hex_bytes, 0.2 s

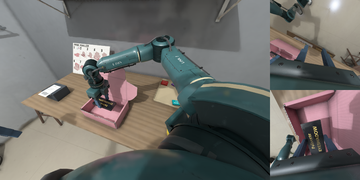R -180 389 342, 0 100 0, 37 0 93, 57. L -457 339 144, 21 97 15, -97 19 14, 46. Base. Head -40 41. Camera 509, 0 66 75, 100 0 0

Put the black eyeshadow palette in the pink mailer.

87A8059F680080080082D800800800800800800952800800800800800
